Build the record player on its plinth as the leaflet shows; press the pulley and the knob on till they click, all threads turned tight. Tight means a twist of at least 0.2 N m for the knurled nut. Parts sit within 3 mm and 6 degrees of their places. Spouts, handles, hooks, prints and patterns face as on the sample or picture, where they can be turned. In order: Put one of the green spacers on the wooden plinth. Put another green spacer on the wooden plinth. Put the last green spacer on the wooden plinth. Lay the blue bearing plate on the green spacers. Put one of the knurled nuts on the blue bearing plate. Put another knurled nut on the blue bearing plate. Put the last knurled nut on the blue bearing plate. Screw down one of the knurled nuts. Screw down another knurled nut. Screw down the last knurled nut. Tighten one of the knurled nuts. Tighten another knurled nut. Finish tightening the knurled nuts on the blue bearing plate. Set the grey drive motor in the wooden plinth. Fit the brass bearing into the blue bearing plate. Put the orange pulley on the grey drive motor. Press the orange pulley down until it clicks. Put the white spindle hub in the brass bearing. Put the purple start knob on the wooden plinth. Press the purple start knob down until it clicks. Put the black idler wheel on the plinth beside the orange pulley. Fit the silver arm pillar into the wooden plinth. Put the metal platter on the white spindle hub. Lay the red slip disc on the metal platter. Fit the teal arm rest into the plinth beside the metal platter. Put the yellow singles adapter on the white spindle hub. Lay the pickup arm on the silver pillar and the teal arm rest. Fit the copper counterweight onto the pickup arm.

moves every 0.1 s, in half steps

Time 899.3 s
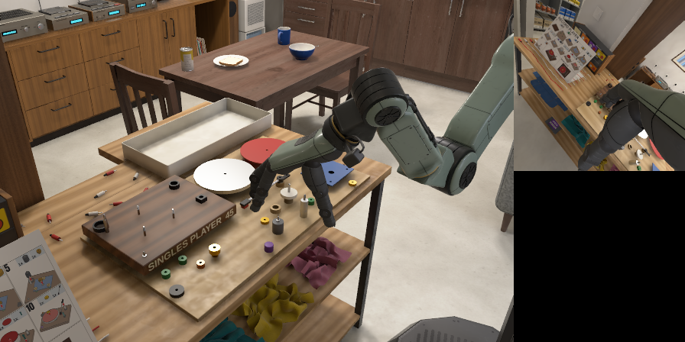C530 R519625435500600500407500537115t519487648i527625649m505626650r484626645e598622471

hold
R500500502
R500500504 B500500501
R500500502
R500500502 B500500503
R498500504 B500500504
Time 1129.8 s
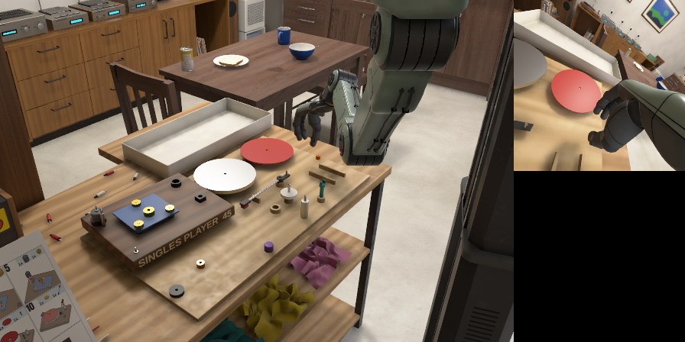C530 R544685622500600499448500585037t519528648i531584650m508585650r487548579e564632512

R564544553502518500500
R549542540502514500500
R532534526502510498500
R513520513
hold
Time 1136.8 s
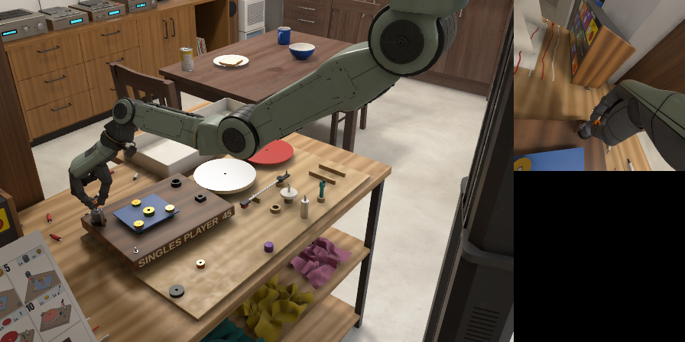C530 R395681521500600500404500472004t519542648i532564650m507565650r487552567e496614492

hold
R500500500
hold
hold
R500506500
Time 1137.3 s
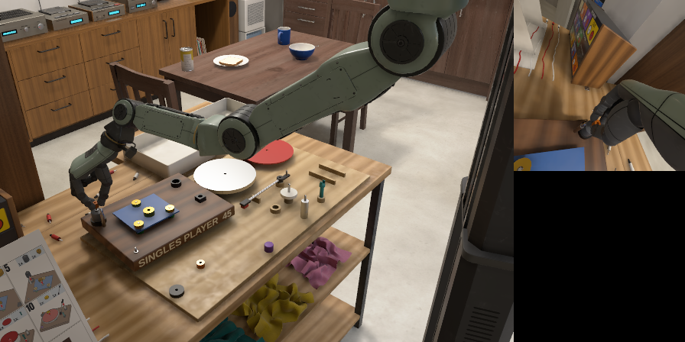C530 R395681521500600500404500472004t519542648i532564650m507565650r487552567e496614492

R500512500
R500510500
hold
hold
Rt501511497i497492497m500495498
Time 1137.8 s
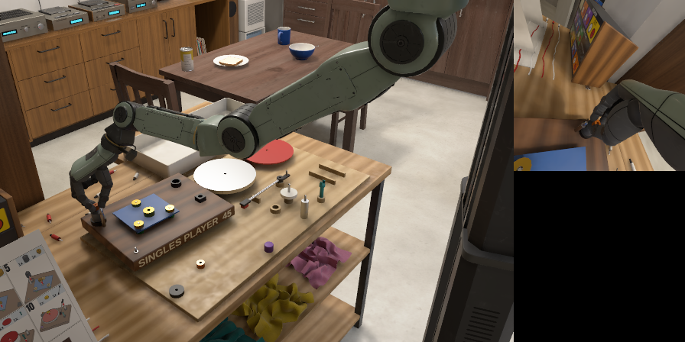C530 R395683521500600500404500472004t519542648i531564650m507565650r487552567e496614492

Rt501509497i498493497m500496498
Rt501504499i499497499m500498499
Rt501500500i501500500m499500500
R500498500t501500500i500501500m500501500
Rt501500500i500501500m500501500
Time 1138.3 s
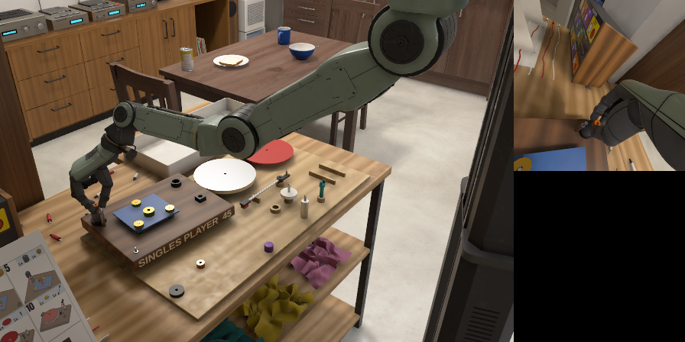C530 R395682521500600500404500472007t519540648i532566650m507567650r487552567e496614492

Rt500499500i500501500m500501500
Rt500498500i500502500m500503500
Rt500495500i500506500m500507500r500499502
R500498500i499509500m501507500r500497507
R500484500t500498500i499506500r500497508
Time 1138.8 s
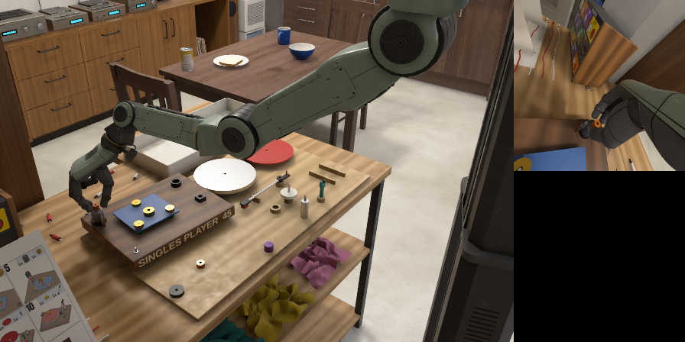C530 R395682521500600500404500472019t519535648i531573650m508574650r487549572e496614492

R498468500t500501500r500498508
R486472497t500502500r500500506
R474490492r500500504
R476506494
R488516497
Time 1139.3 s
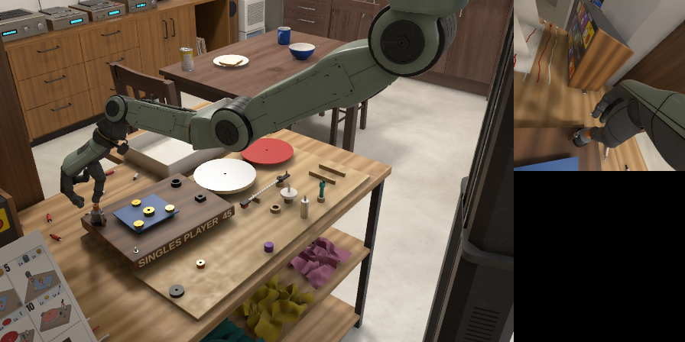C530 R390679520500600500404500472018t519537648i531574650m508575650r487548579e493610492

R498518500
R500518500
R502526500
R500532498
R500534498t499501501
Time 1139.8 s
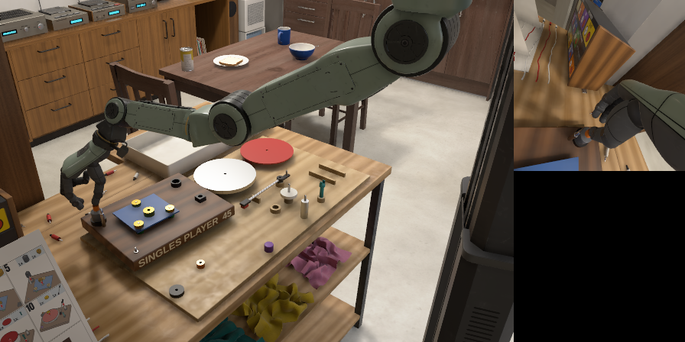C530 R390680520500600500404500472019t521537648i531574650m508575650r487548579e491607493

hold
hold
R502534498
Rt498500500i500501500
R502520498t497496500i500504500m500504500
R504502498t497492500i500508500m500508500
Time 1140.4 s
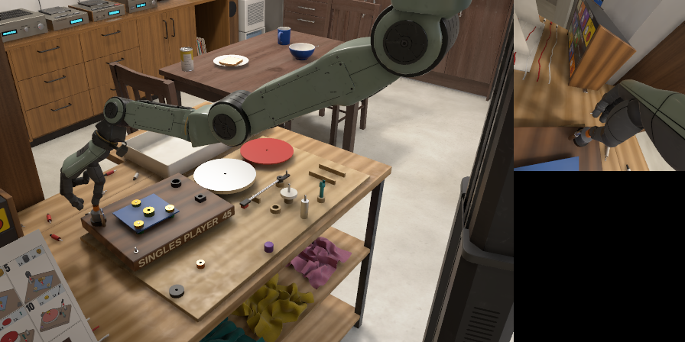C530 R390680520501600500404501472020t519537648i531577650m508577650r487548579e491607493

R518490505500502502500t498486500i500510500m500510500
R539484513500506502500t499482500i500511500m500511500
R559482516500508502500t501487500i500510500m500511500
R573488521500510502500t501491500i500510500m500511500
R578496526500512500500t501492500i500511500m500510500
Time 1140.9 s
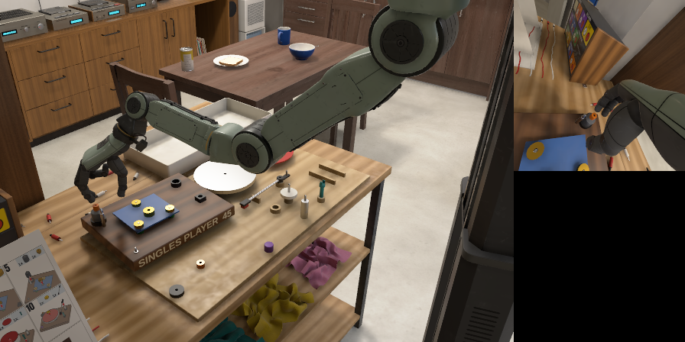C530 R404676524499600500402499479058t519517649i531594650m508595650r487548579e504622490

R588500528498512498500t501491500i500511500m500510500
R598500533498514498500m500507500
R604500533500516498500
R606500534500516498500
R604502533500514498500
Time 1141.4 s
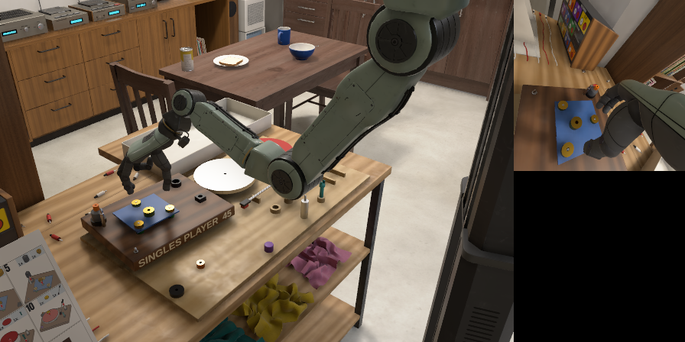C530 R431676533499600501400499493074t520509649i531603650m508603650r487548579e523636486

R604502533498514498500
R604502533498516498500
R604502533500516498500
R604502533500514498500
R604500533500514498500
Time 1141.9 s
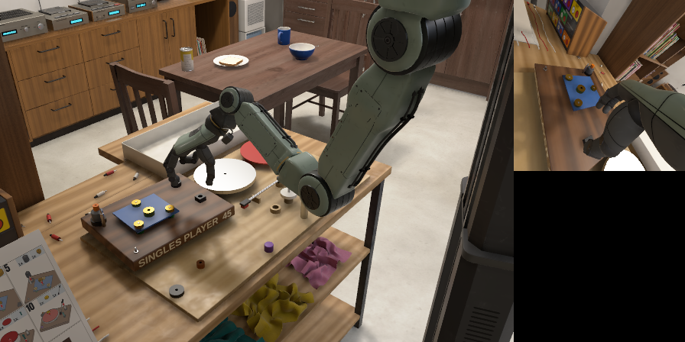C530 R460676543499600500400499507075t520509649i531603650m508603650r487548579e540644482

R604500533500516498500
R604502535500516498500
R604502533498514498500
R604500533498516498500
R604500533500516498500
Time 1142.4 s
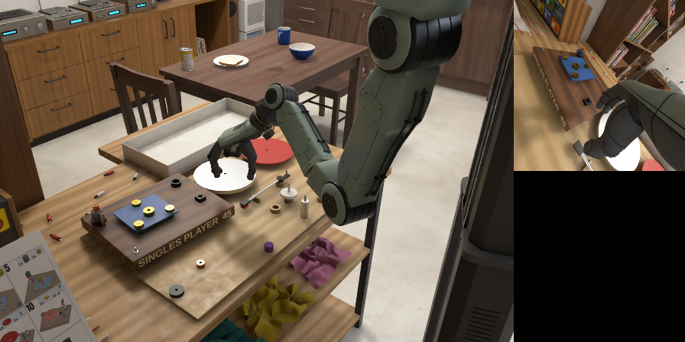C530 R488676552499600500403499522075t520509649i531603650m508603650r487548579e553648477

R604502533500514498500
R604504533500516498500
R604510535500516498500
R600522533500514498500
R592534531500514496500
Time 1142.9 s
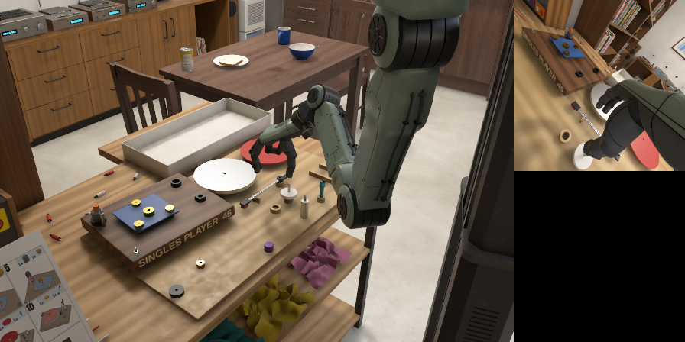C530 R516679561499600500407499536075t520509649i531603650m508603650r487548579e561649475

R573538523500510496500
R549534516500508498500
R526522508
hold
hold
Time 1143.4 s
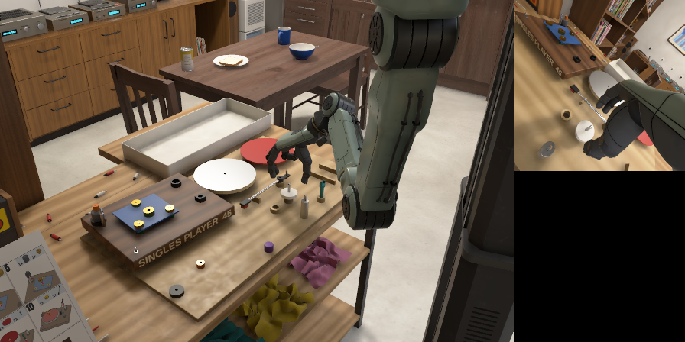C530 R525685564500600500409500540075t520509649i531603650m508603650r487548579e563649474

R500500500
R500502500t500503500m500499500
R500520500t500506500i500496500m500495500
R502540500t500506500
R502548498t500505500m500495500
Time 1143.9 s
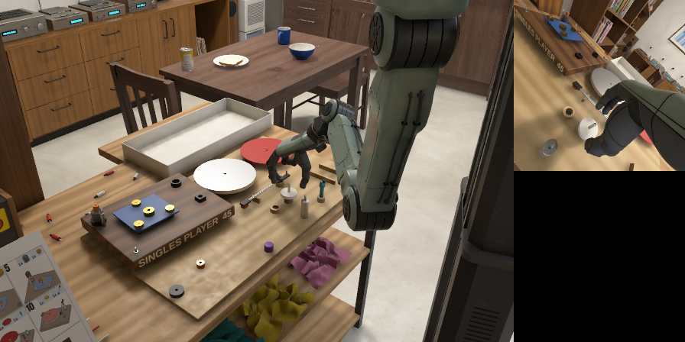C530 R525691564500600500409500540065t520515649i531600650m508599650r487548579e563650473

R500546500t500504500i500496500m500495500
R500538500t500503500i500496500m500495500
R500530500t500503500i500495500m500495500
R500518500t500503500i500495500m500495500
Rt500504500i500495500m500495500
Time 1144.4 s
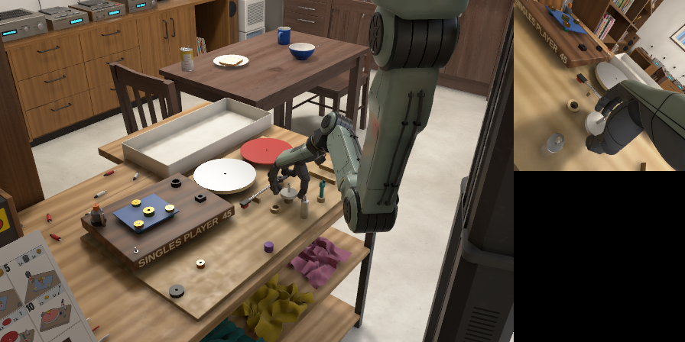C530 R525700564500600500409500540053t520519649i531593650m508591650r487548579e563650472

Rt500504500i500494500m500495500
Rt500504500i500494500m500495500
Rt500504500i500494500m500495500
Rt500502499i500498499m500499499
Rt500510499i500496499m500496499r500500498
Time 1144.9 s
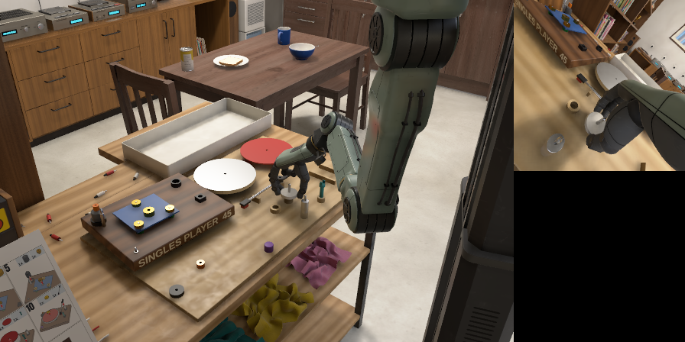C530 R525700564500600500409500540046t520521649i531587650m508586650r487548579e563650471

Rt501517497i499493498m500493498r500500496
Rt501520496i499491498m500491497
Rt502520496i499489498m500490497r500500496
R500496500r500500497
R500476500r500500497
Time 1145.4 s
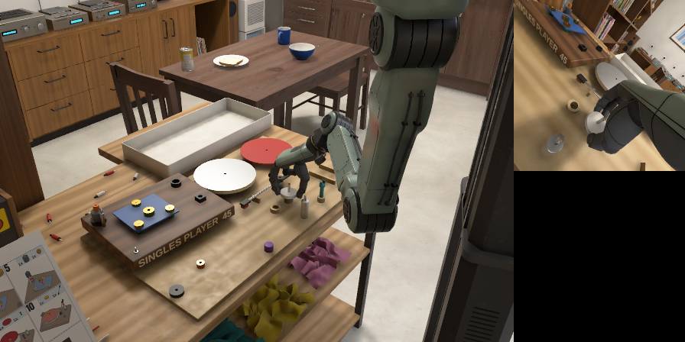C530 R525699564500600500409500540043t520524649i531587650m508586650r487548573e563650471

R496454498r500501497
R471450488
R442460476r500501497
R420472468
R408482463r500501498
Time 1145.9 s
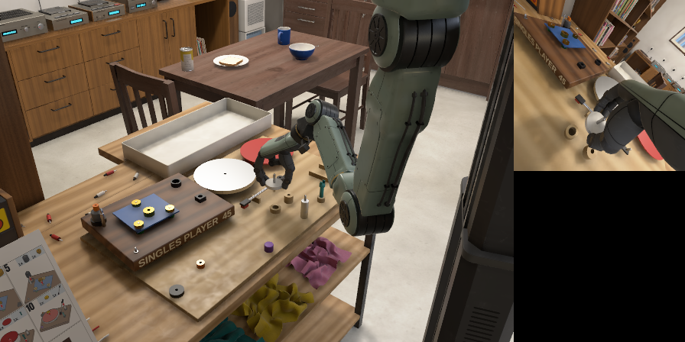C530 R511688559500600500409500540043t520524649i531587650m508586650r487550569e561650470

R405486461
R406486463m499490497r500502499
R406486463
R406486463
R406486463
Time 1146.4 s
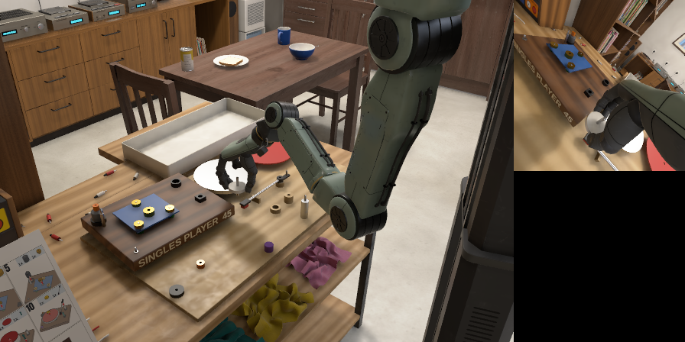C530 R485684548501600500409501541043t520524649i531587650m508586650r487552568e556650468

R406486463
R406486463
R406484463
R407486461
R406486463
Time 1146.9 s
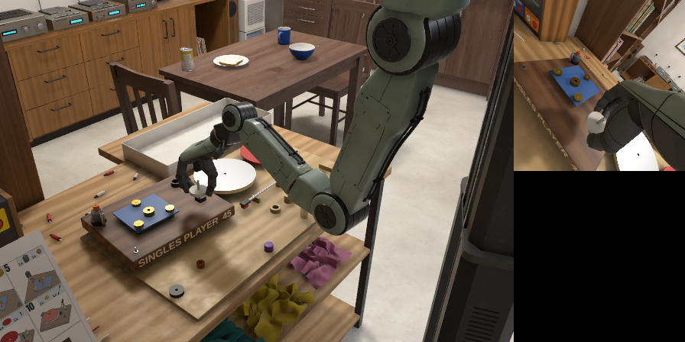C530 R459681537501600500409501540043t520524649i531587650m508586650r487552568e547648471

R406486463
R406484463
R408486463
R412486464
R428488471
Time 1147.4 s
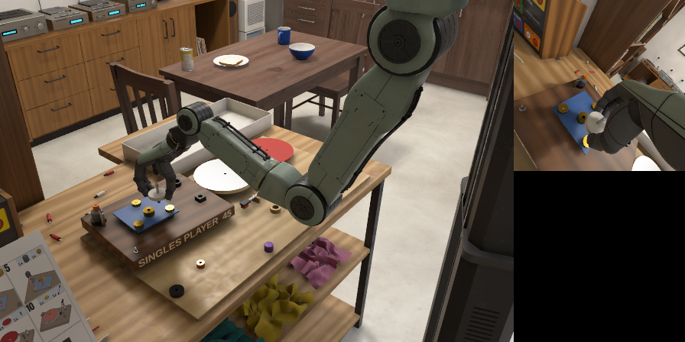C530 R433677527501600500409500540043t520524649i531587650m508586650r487552568e533644474

R447490478
R473494488
R492498497
hold
hold
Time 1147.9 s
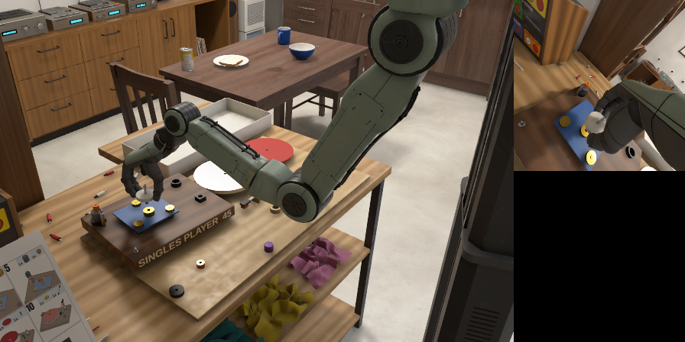C530 R428676525500600500409500540043t520524649i531587650m508585650r487552568e528642474

R504514500
R504526498
R504528498
R500520500
R500510500
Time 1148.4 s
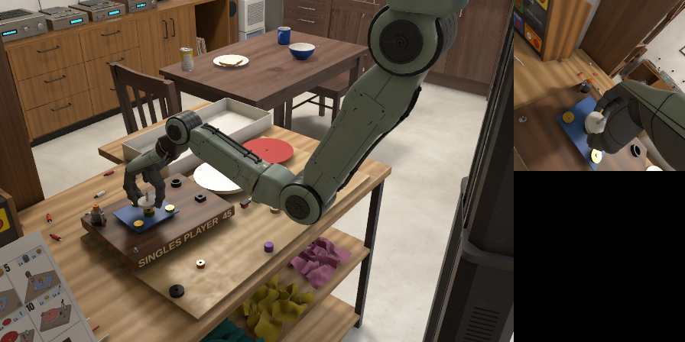C530 R429682525500600500409500540043t520524649i531587650m508585650r487552568e530643473

hold
hold
R500510500
R500520500
R500522500t503520496i498489498r500500499
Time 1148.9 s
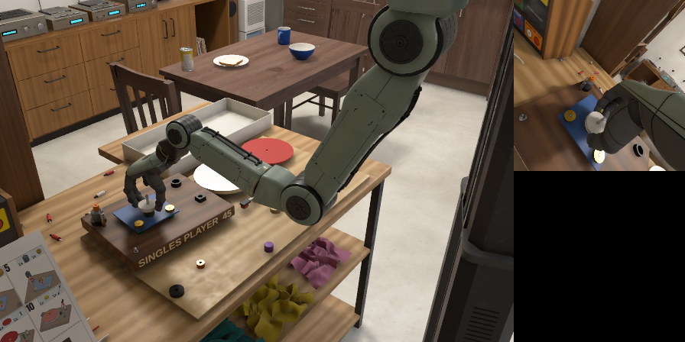C530 R429685525500600500409500540043t520524649i531587650m508585650r487552568e530643473

R500516500
R500510500
hold
hold
Rt501515497i499492498m500493498
R500498500t500505499i500497499m500498499
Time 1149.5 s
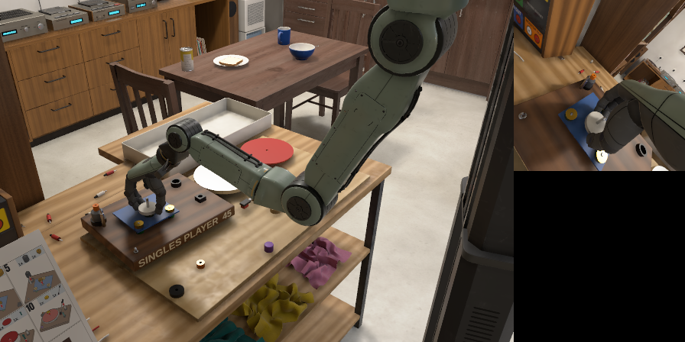C530 R429687525500600500409500540043t521523649i530587650m508585650r487552567e531644473

Rt500499500i500501500m500501500
hold
Ri500501500m500501500
R500494500t500499500i500501500m500501500
R500474500t500498500i500503500m500503500
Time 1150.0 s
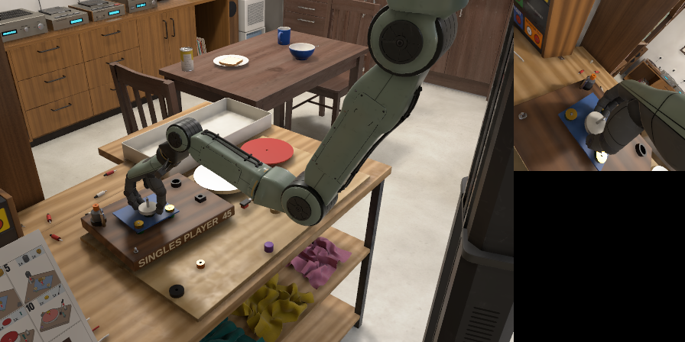C530 R429686525500600500409500540048t521521649i531589650m508587650r487552567e531644473

R502450500t500495500i500505500m500507500r500499504
R518438495500496500500t499497500m500506500r500497507
R541440491500490500500t499499500r500497508
R569462485498482500500r500498507
R592486480498476498500r500500505
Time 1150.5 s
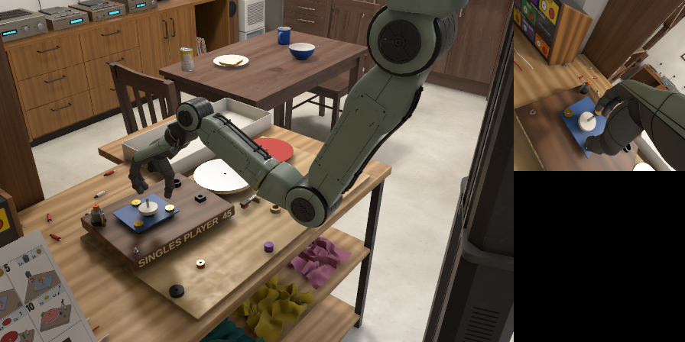C530 R437672523499600500406499533057t520518649i531594650m508594650r487548576e535645472

R602498479500474498500r500500503
R602500477498476500500r500500502
R602502477498476498500
R602504477498474498500
R602504477498474498500
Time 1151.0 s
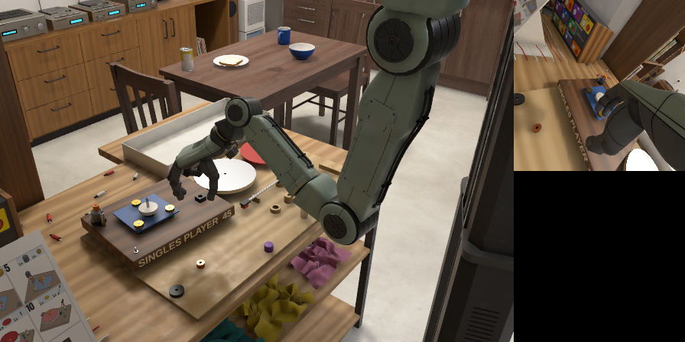C530 R465671517499600500401499510057t520518649i531594650m508594650r487548579e553650464

R602506477498474498500
R600514479500476498500
R598526479500476498500
R594540479498476496500
R588552480498478496500
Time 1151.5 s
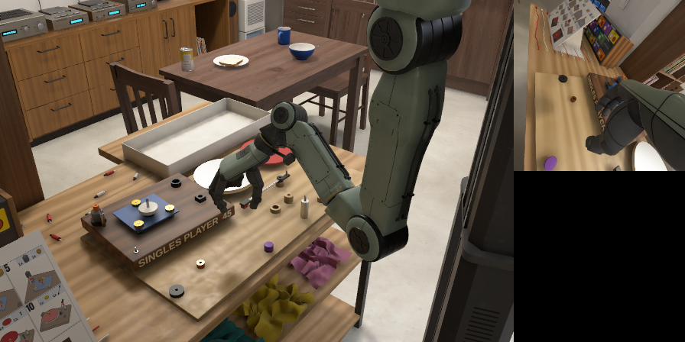C530 R493677511499600501401499487057t520518649i531594650m508594650r487548579e565652452

R577564483498480498500
R567570485498482498500
R553560488500488498500
R537542491500492498500
R518522495
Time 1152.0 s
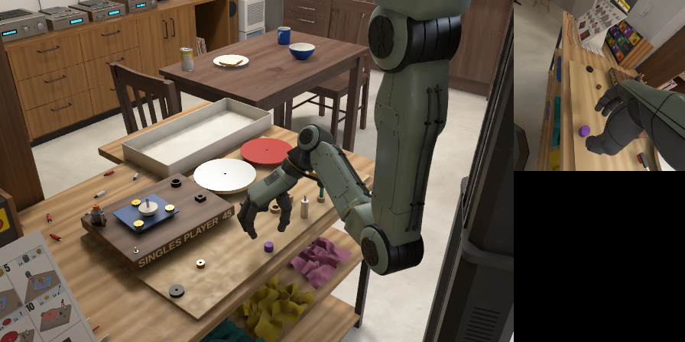C530 R509692507499600500404499473057t520518649i531594650m508594650r487548579e569651442

R506506498500498498500
hold
R500500500
R500504500t500502500i500498500m500498500
R500516500t500505500i500495500m500495500
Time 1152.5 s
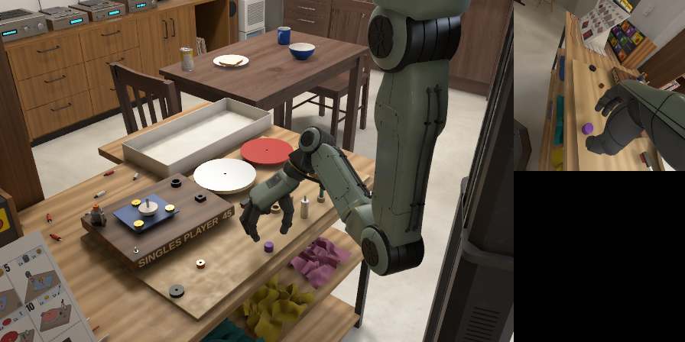C530 R510694507500600500404500472056t520518649i531593650m508594650r487548579e569651442

R500530500t500505500
R498534500t500505500i500495500m500495500
R498532500t500504500i500495500m500495500
R500528500t500504500i500495500m500495500
R502524500t500504500i500495500m500495500
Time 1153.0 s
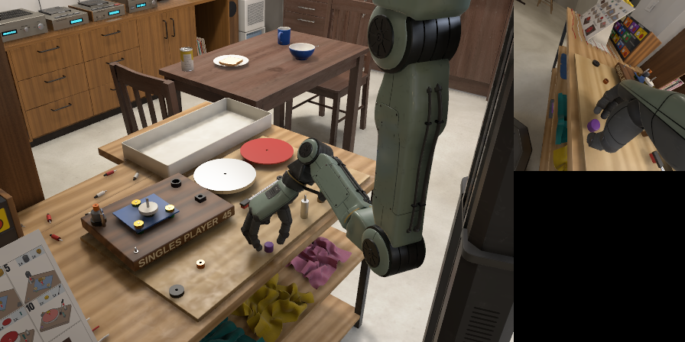C530 R510702507500600500404500472040t520525649i531585650m508585650r487548579e569651441

R500514500t500504500i500495500m500495500
Rt499505500i500495500m500495500
Rt499505500i500495500m500495500
Rt500505500i500495500m500495500
Rt500505500i500495500m501495500
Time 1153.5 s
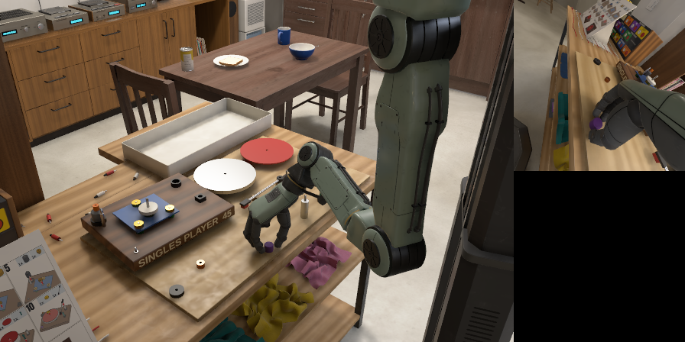C530 R510704507500600500404500472026t519532649i531577650m508577650r487548579e570651441

Rt500505500i500495500m501495500
Rt500505500i500495500m500495500
Rt500501500i500495500m500498500
Rt501507498i500497499m500497499
Rt501514496i499495498m500495497r500500497
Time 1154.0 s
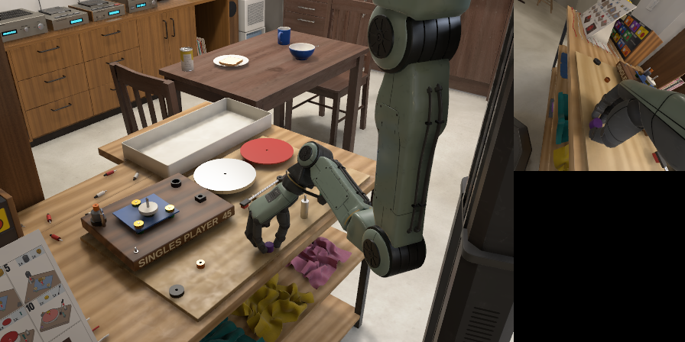C530 R510704507500600500404500472018t519535649i531572650m508573650r487548579e570651441

Rt502520494i498493497m499492496r500500496
hold
Ri499491497m499491497r500500497
Rr500500497
R498496500r500500497
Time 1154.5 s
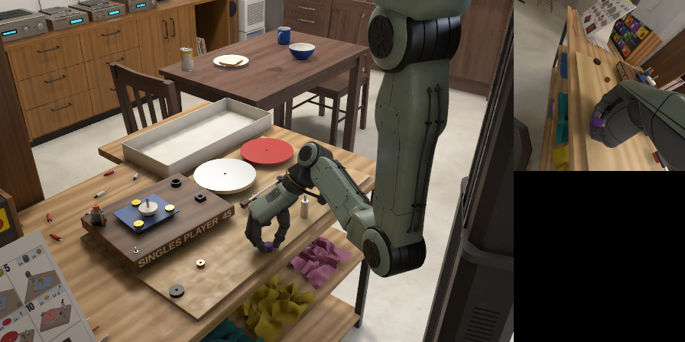C530 R510704507500600500404500472015t519537648i531572650m508572650r487548574e570651441

R484480497500504500500i498491497r500501497
R464462493500506500500r500501497
R447446490500510500500
R433438487500512500500r500501497
R421442484500514502500
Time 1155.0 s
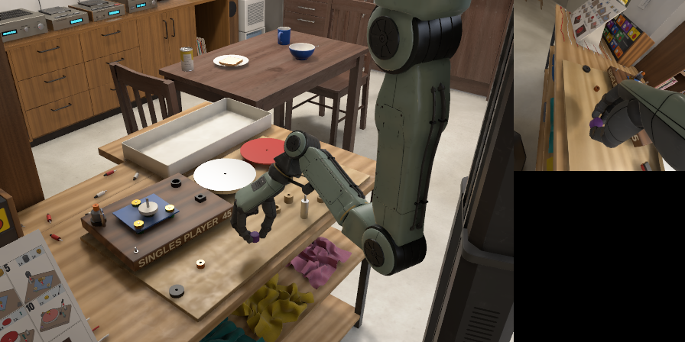C530 R499692505501600500402501479015t519537649i531572650m508572650r487550570e570651444

R413452482500516502500
R407466481500516502500r500502499
R403480481500518502500
R401492481500518502500
R401500481500518502500
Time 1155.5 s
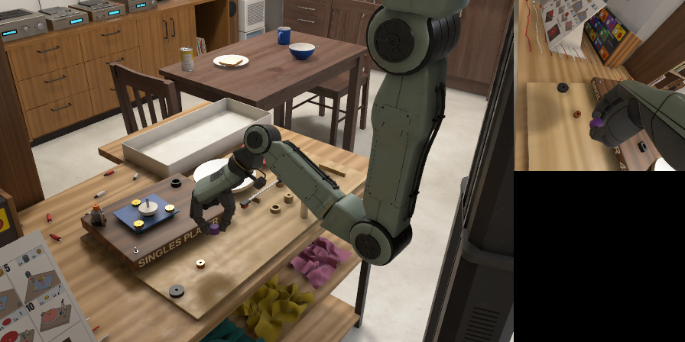C530 R473684499501600500400501495015t519537649i531572650m508572650r487552567e565652452

R401500481500518502500
R401500481500518502500
R401502481500518502500
R401502481500518502500
R401500481500518502500
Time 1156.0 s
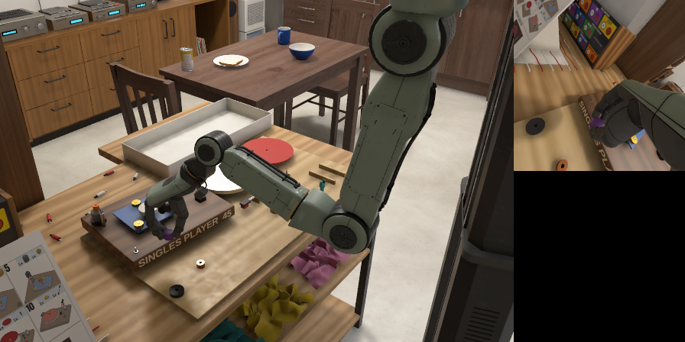C530 R445684494501600500401501513015t519537649i531572650m508572650r487552567e550650459

R407500483500516502500
R425502487500514502500
R447502490502510502500
R474500496
R494500500500502502500
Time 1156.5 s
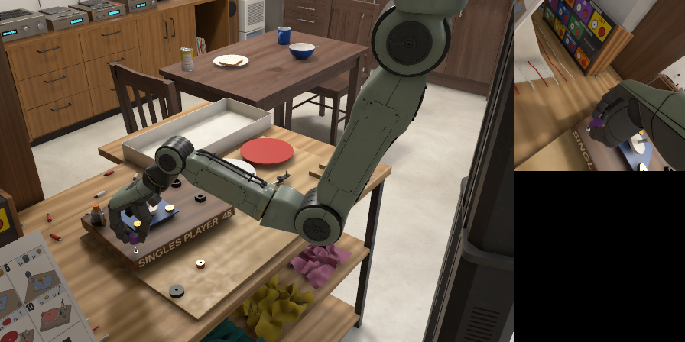C530 R427684490501600500403501523015t519537649i531572650m508572650r487552567e536647461

hold
hold
hold
hold
R500516500
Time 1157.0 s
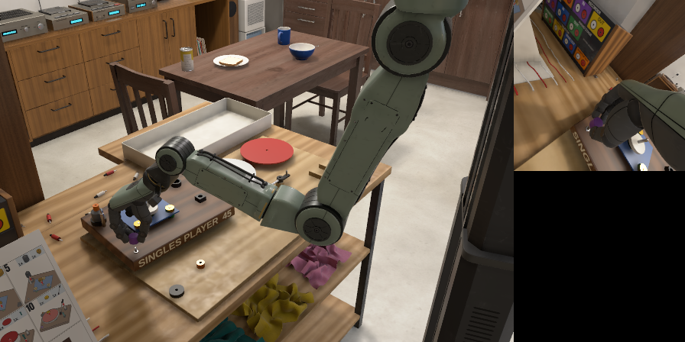C530 R427685490500600500403500524015t519537649i531572650m508572650r487552567e537647461

R500528500
R500528500
R500520500
hold
R500502500
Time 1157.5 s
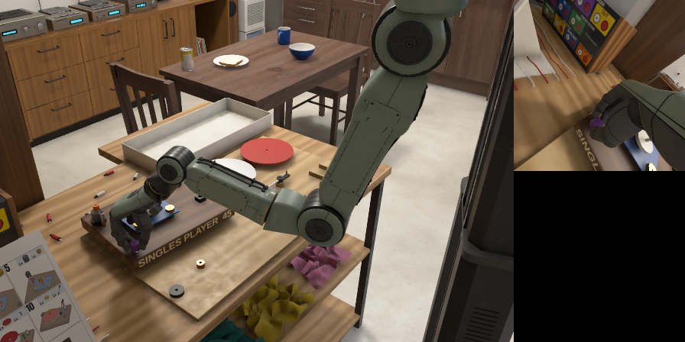C530 R427690490500600500403500524015t519537649i531572650m508572650r487552567e538648461

hold
hold
R500506500
R500512500
R500510500t501518495i498490497
hold
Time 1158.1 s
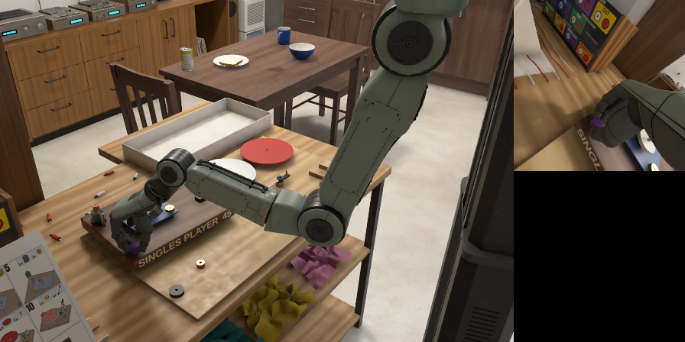C530 R427692490500600500403500524015t519537649i531572650m508572650r487552567e538648461

hold
Rt501509498i499495499m500496499
R500500500t501500500i501500500m500499500
Ri500501500m500501500
Rt500500499
Rt500500499i500501500m500501500
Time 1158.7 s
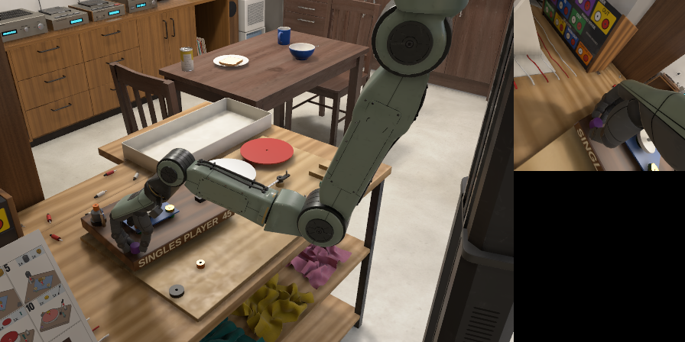C530 R427692490500600500403500524019t519535649i531573650m508573650r487552567e538648461

Rt500499500i500501500m500501500
Rt500496500i500506499m500505499r500500501
Rt500495500m500507499r500498505
Rt500498500i500504500m500505500r500499506
R500496500t500501500r500499506
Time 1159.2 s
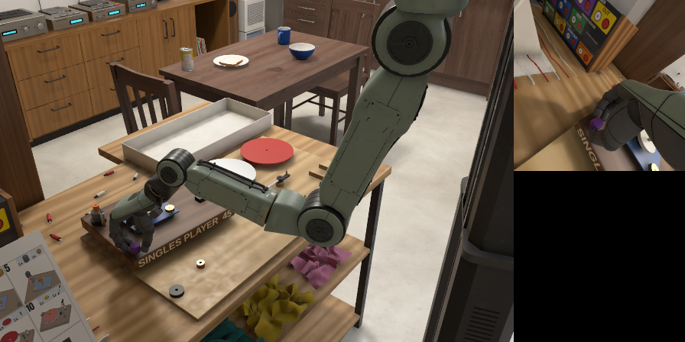C530 R427692490500600500403500524029t519531648i531579649m508580649r487551572e538648461

R500482500r500499506
R498468500r500498505
R490472503r500498504
R477484506
R473494508
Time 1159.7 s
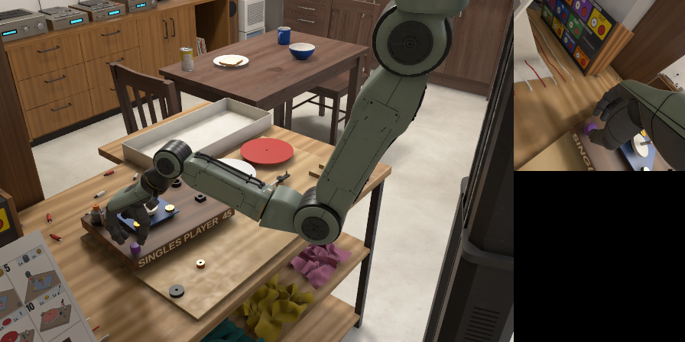C530 R424686491500600500403500524028t519533648i531579650m508580650r487548579e535647462

R475502506
R486510503
R498514500
R502516500
R502522500
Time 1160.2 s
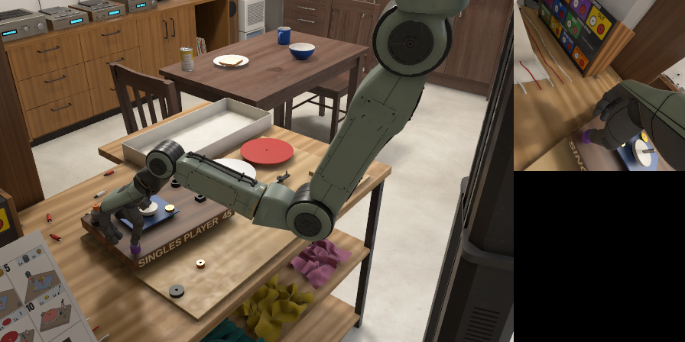C530 R421688492500600500403500524028t519533648i531579650m508580650r487548579e532646463

R500528500
R500532500
R502534500
Rt500501501
hold
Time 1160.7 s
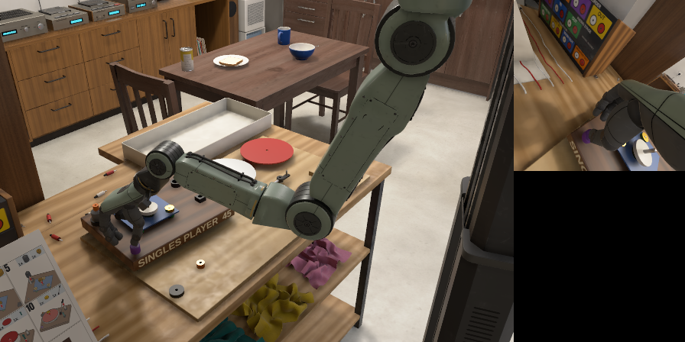C530 R421688492500600499403500524028t520532648i531579650m508580650r487548579e531645463

hold
R502516500
R506502498
R519492487
R536484472t500498501
